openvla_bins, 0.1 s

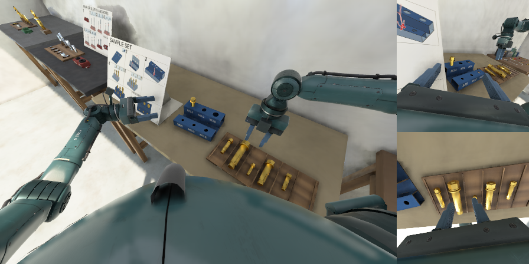R 200 28 507, -10 70 71, 85 43 -31, 42. L -185 -104 585, 95 -20 23, 30 75 -59, 98. Base. Head -9 52. Camera 523, 0 -62 -78

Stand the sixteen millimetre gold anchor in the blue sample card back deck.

139 138 126 116 125 135 96 128 128 128 128 128 128 228 128 128 128 128 128
